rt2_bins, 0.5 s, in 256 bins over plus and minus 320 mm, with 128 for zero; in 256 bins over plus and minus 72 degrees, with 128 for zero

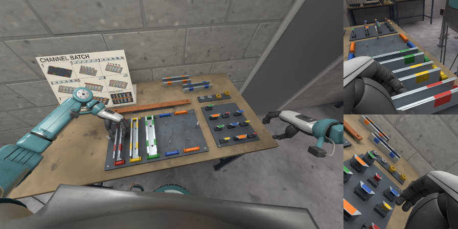R 400 -380 136, 13 3 -99, 95 26 14, 50, tips 15 14 124, 21 79 125, 4 79 125. L 357 273 50, -57 -15 -81, -27 96 1, 22, tips 14 -28 124, 20 -65 125, 4 -65 125. Base. Head 5 54. Camera 141 6 548, 58 5 -81, 8 -100 0

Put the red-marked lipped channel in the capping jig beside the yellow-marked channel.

0 128 128 128 128 128 128 122 128 128 128 128 128 128 128 128 128 128 128 124 128 128 128 234 127 135 131 128 123 130 128 126 129 128 128 128 128 128
